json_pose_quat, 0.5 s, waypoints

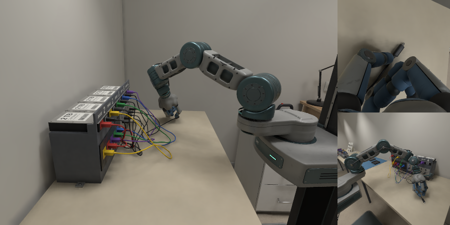R 442 -456 34, -36 -44 -82, -78 63 0, 8, tips 0 -14 157, -23 0 96, 0 13 158, 16 0 125. Base. Camera 574 665 434, -9 -94 -33, -100 8 3
{"arm": {"position": [0.442, -0.456, 0.034], "rotation": [0.268, 0.410, -0.862, 0.128], "gripper": 0.008, "thumb": [0.000, -0.014, 0.157], "index": [-0.023, 0.000, 0.096], "middle": [0.000, 0.013, 0.158], "ring": [0.016, 0.000, 0.125]}, "base": [0.000, 0.000, 0.000]}

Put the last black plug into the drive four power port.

{"arm": {"position": [0.434, -0.464, 0.014], "rotation": [0.268, 0.409, -0.863, 0.128], "gripper": 0.011, "thumb": [0.000, -0.014, 0.158], "index": [-0.024, 0.000, 0.098], "middle": [0.000, 0.016, 0.158], "ring": [0.020, 0.000, 0.120]}}
